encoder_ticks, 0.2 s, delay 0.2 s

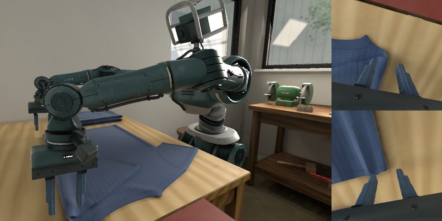R joints 94 29 -115 32 -68 77 -90, 642 -373 846, 7 1 -100, 100 1 7, 40. L joints 97 27 -116 49 -72 74 -70, 634 276 843, 7 1 -100, 100 2 7, 40. Torso joints 307. Base. Camera 668 672 1101, -56 -81 -19, -82 57 1
3118,2372,738,2413,1275,2926,1027,40,3155,2350,727,2607,1232,2887,1256,40,307,0,0,2048

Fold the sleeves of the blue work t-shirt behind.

3190,2408,740,2486,1259,2952,1062,45,3219,2376,737,2659,1226,2919,1280,45,307,0,0,2048
